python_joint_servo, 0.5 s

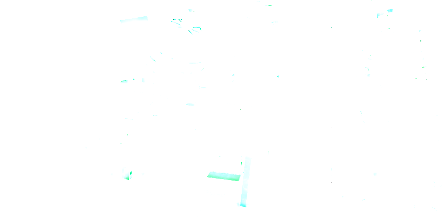R joints 112 27 -90 96 -69 98 -109, 431 -89 179, 0 0 -100, 0 -100 0, 128. L joints 116 80 -91 123 107 -108 156, 329 355 150, 0 0 -100, 93 36 0, 20. Torso joints 297. Base. Camera -231 837 403, 73 -58 -36, -62 -79 1
right.servo_j([1.954, 0.464, -1.564, 1.667, -1.208, 1.713, -1.910])
right.gripper.move(0.128)
left.servo_j([2.019, 1.398, -1.594, 2.142, 1.872, -1.882, 2.729])
left.gripper.move(0.020)
torso.move(0.297)
base.move(0.000, 0.000, 0.000)

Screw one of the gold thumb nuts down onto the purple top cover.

left.servo_j([1.996, 1.420, -1.603, 2.165, 1.850, -1.849, 2.744])
left.gripper.move(0.012)
